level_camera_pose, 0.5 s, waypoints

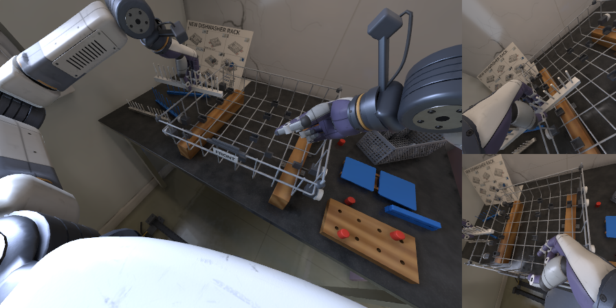R 121 251 270, -82 57 9, 43 50 75, 27, tips 16 18 125, 15 76 126, 7 43 74, -10 40 66, -21 39 60. L -128 266 493, 0 100 0, -51 1 -86, 9, tips 16 -34 125, 21 -59 126, 4 -57 125, -13 -54 121, -27 -54 109. Base. Camera 510, 0 79 62, 100 0 0
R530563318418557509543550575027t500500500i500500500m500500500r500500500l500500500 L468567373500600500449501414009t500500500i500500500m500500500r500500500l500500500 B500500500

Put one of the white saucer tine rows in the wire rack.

R530563317418557509543550575027i500501500 L495569366500600500447500415000t500480493i499512496m500504498r501503499
